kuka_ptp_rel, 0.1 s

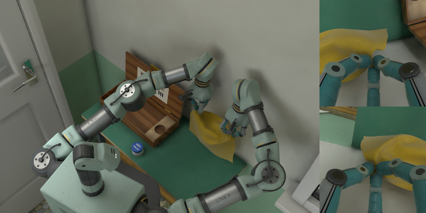R joints 108 44 -83 88 -133 143 110, 508 -285 246, -1 0 -100, 49 87 0, 4, tips 0 -7 147, 13 7 141, -3 8 148. L joints 110 -18 -86 30 -126 133 93, 551 -118 247, -1 0 -100, -1 100 0, 4, tips 0 8 148, 8 -5 147, -11 -5 148. Torso joints 265. Base. Camera -295 -426 1369, 54 31 -78, 49 -87 -1

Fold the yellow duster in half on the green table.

R: GRIP(7.2)
L: PTP_REL {A1 -0.02, A2 0.08, A3 0.04, A4 0.21, A5 0.00, A6 -0.03, A7 0.16}
L: GRIP(4.9)
